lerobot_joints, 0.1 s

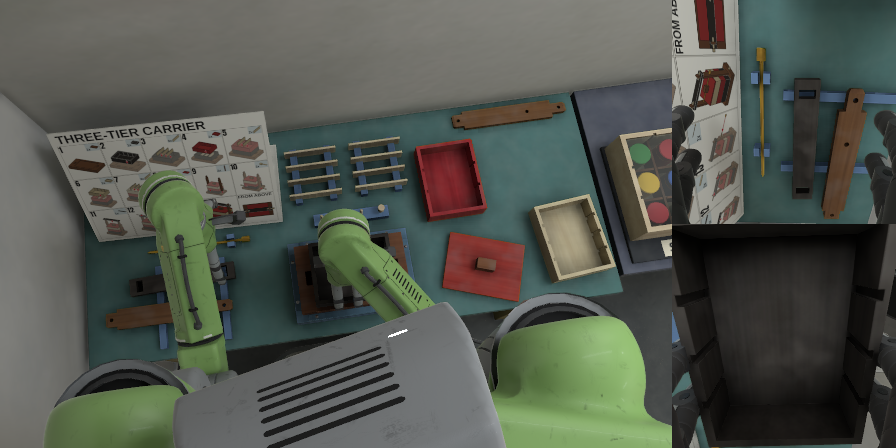R joints -35 -36 50 91 49 -133 -95, 309 -35 91, 0 0 -100, -100 1 0, 116, tips 18 -68 147, 18 64 148, -18 64 148, -18 -66 147. L joints 2 -33 60 86 60 -147 58, 391 210 145, 0 0 -100, -100 0 0, 126, tips 18 74 147, 18 -74 147, -18 -74 147, -18 74 147. Torso joints 802. Base. Camera 94 4 1235, 26 -3 -96, -15 -99 -1
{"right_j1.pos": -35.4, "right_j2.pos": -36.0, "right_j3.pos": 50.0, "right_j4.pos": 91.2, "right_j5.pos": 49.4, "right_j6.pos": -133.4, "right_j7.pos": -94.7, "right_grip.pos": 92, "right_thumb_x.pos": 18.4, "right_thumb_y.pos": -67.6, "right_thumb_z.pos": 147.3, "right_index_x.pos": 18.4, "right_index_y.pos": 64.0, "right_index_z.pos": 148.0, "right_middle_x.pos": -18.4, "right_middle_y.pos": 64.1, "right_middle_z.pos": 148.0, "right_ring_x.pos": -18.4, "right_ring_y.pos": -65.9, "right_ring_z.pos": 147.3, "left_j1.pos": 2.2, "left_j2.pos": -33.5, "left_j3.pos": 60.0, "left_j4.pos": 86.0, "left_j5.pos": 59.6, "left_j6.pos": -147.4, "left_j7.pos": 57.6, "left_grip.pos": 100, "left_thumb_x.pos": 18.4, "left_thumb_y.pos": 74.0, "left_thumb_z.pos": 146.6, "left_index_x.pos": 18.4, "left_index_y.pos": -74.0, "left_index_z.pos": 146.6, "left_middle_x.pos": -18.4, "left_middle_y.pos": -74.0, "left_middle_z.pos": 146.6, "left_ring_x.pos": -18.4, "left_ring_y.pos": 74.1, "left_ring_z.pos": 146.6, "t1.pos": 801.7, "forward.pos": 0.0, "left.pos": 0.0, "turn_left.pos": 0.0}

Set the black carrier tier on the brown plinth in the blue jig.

{"right_j1.pos": -35.3, "right_j2.pos": -36.1, "right_j3.pos": 50.0, "right_j4.pos": 91.4, "right_j5.pos": 49.3, "right_j6.pos": -133.3, "right_j7.pos": -94.9, "right_grip.pos": 94, "right_thumb_x.pos": 18.4, "right_thumb_y.pos": -69.7, "right_thumb_z.pos": 147.6, "right_index_x.pos": 18.4, "right_index_y.pos": 65.8, "right_index_z.pos": 148.3, "right_middle_x.pos": -18.4, "right_middle_y.pos": 65.9, "right_middle_z.pos": 148.3, "right_ring_x.pos": -18.4, "right_ring_y.pos": -67.8, "right_ring_z.pos": 147.6, "left_j1.pos": 2.2, "left_j2.pos": -33.5, "left_j3.pos": 60.0, "left_j4.pos": 86.0, "left_j5.pos": 59.6, "left_j6.pos": -147.4, "left_j7.pos": 57.7, "left_grip.pos": 100, "left_thumb_x.pos": 18.4, "left_thumb_y.pos": 74.0, "left_thumb_z.pos": 146.6, "left_index_x.pos": 18.4, "left_index_y.pos": -74.1, "left_index_z.pos": 146.5, "left_middle_x.pos": -18.4, "left_middle_y.pos": -74.1, "left_middle_z.pos": 146.5, "left_ring_x.pos": -18.4, "left_ring_y.pos": 74.1, "left_ring_z.pos": 146.5, "t1.pos": 801.6, "forward.pos": 0.0, "left.pos": 0.0, "turn_left.pos": 0.0}
